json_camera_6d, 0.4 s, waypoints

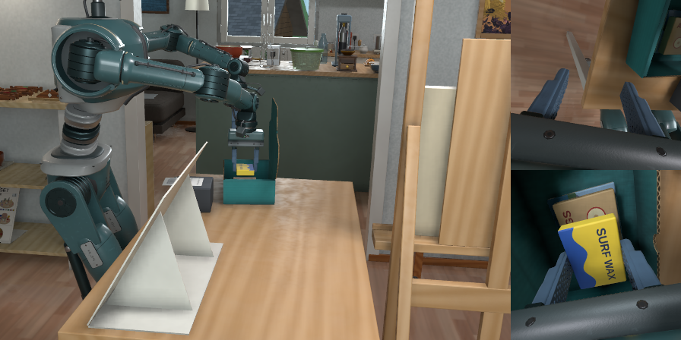R -33 -8 1846, -3 96 27, -100 -2 -6, 54. L -69 -151 2053, -4 100 2, -9 2 -100, 60. Base. Camera 590, 2 -96 -28
{"right": {"position": [-0.033, -0.008, 1.846], "rotation": [0.054, 0.275, -0.960, -0.998, -0.018, -0.061], "gripper": 0.054}, "left": {"position": [-0.069, -0.151, 2.053], "rotation": [0.995, 0.045, -0.084, -0.085, 0.019, -0.996], "gripper": 0.060}, "base": [0.000, 0.000, 0.000]}

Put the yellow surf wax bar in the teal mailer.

{"right": {"position": [-0.034, 0.025, 1.856], "rotation": [0.056, 0.281, -0.958, -0.998, -0.011, -0.061], "gripper": 0.066}, "left": {"position": [-0.069, -0.151, 2.053], "rotation": [0.995, 0.045, -0.085, -0.085, 0.019, -0.996], "gripper": 0.060}, "base": [0.000, 0.000, 0.000]}
